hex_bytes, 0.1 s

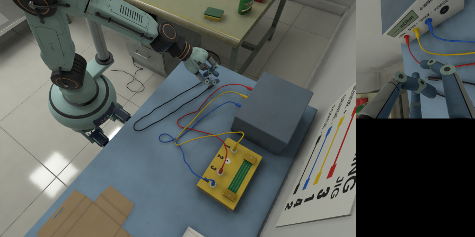R 108 647 545, 75 65 -12, -66 75 -4, 28, tips 0 28 103, 17 9 147, -16 9 147. Base. Camera 744, -6 87 49, 100 6 0

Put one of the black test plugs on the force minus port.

7DD7D884184072673ACD2800800800800800800800800800800800800
